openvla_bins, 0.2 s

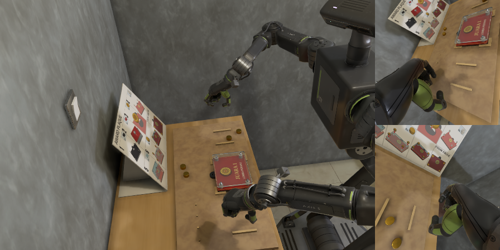R 136 -80 1532, 10 80 59, -97 -4 23, 21, tips 17 22 106, 17 72 108, 6 43 74, -10 40 66, -22 39 60. L 160 273 1053, 11 79 61, 72 35 -59, 21, tips 17 -21 107, 17 -72 108, 6 -44 74, -10 -40 67, -22 -39 60. Base. Camera 992, -11 -80 -59

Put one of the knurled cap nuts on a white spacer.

137 153 123 126 114 118 56 128 128 128 128 128 128 128 128 128 128 128 128 128 128 128 128 128 128 128 128 128 57 128 128 128 128 128 128 128 128 128 128 128 128 128 128 128 128 128 128
